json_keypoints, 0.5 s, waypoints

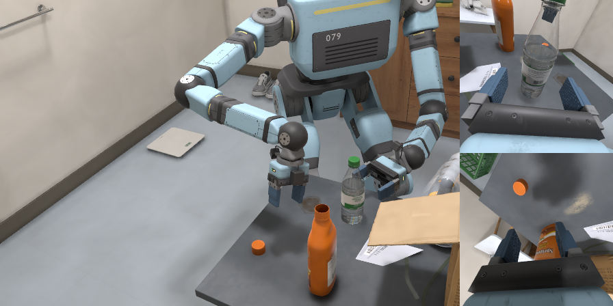R 689 -428 169, 21 -22 -95, -25 93 -27, 64. L 626 -158 101, 31 -94 -13, -95 -31 0, 94. Camera 1666 -702 979, -83 12 -54, 21 97 -11
{"right": {"points": [664.5, -402.1, 283.7, 699.8, -467.0, 180.4, 678.9, -389.2, 158.1]}, "left": {"points": [588.8, -45.2, 116.7, 572.2, -176.0, 100.7, 680.4, -140.1, 100.8]}}

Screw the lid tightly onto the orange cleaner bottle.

{"right": {"points": [671.7, -460.5, 252.2, 731.4, -486.9, 142.6, 649.2, -464.6, 126.7]}, "left": {"points": [588.8, -45.2, 116.4, 572.2, -176.1, 100.7, 680.4, -140.2, 100.8]}}
